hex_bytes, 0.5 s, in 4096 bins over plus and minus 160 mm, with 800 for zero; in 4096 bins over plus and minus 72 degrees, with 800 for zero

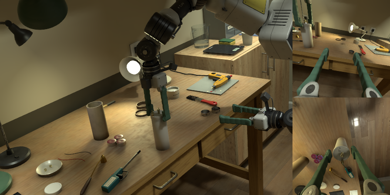R -36 548 1138, 0 100 0, 67 0 -74, 69. L 235 613 1191, -75 9 65, 66 0 75, 88. Camera 691, -6 39 92, 99 14 0

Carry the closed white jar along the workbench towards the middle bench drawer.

7FC8017CF8008008004A88007FF8008008008004A7
